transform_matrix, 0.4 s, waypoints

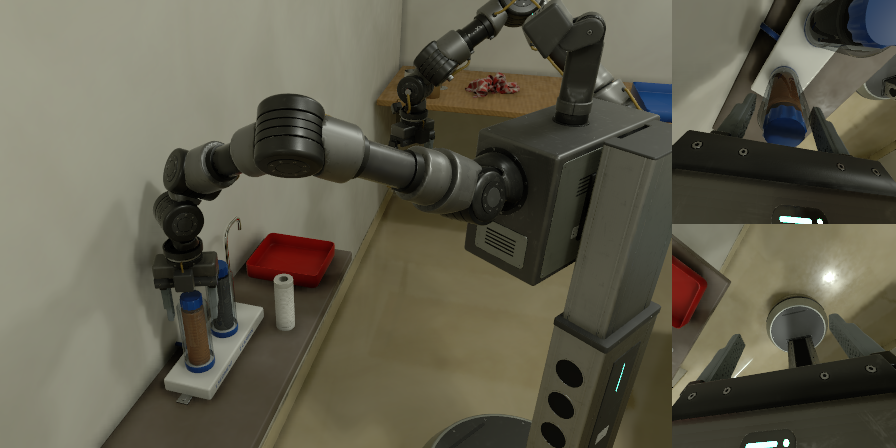R 457 16 234, 0 0 -100, 0 -100 0, 110. L 340 699 160, 0 0 -100, -54 -84 0, 69. Base. Camera -529 1039 854, 68 -54 -49, -62 -79 0
right matrix: 1.000 0.000 0.000 0.457 0.000 -1.000 -0.001 0.016 0.000 0.001 -1.000 0.234; gripper: 0.110
left matrix: 0.840 -0.543 -0.003 0.340 -0.543 -0.840 -0.001 0.699 -0.002 0.002 -1.000 0.160; gripper: 0.069
base: 0.000 0.000 0.000

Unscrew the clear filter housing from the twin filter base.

right matrix: 1.000 0.000 -0.001 0.457 0.000 -1.000 -0.001 0.015 -0.001 0.001 -1.000 0.234
left matrix: 0.279 -0.960 -0.004 0.340 -0.960 -0.279 0.001 0.699 -0.002 0.003 -1.000 0.161; gripper: 0.029
